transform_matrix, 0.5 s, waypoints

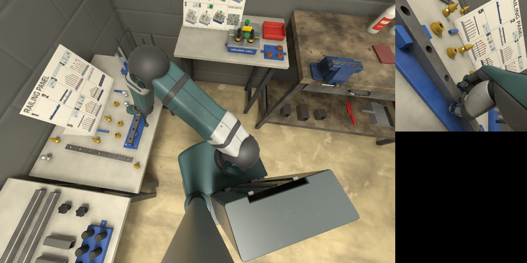R 508 380 31, 36 -12 -93, 40 92 3, 19, tips 18 28 124, 26 62 125, 7 62 125. Base. Camera -5 159 814, 35 -10 -93, -28 -96 0
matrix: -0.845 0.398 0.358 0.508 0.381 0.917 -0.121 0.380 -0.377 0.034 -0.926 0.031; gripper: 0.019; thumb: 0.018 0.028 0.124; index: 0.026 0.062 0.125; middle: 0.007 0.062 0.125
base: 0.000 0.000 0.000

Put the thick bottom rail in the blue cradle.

matrix: -0.844 0.399 0.358 0.507 0.381 0.916 -0.122 0.379 -0.377 0.033 -0.926 0.031; gripper: 0.024; thumb: 0.017 0.024 0.124; index: 0.026 0.065 0.126; middle: 0.007 0.065 0.125
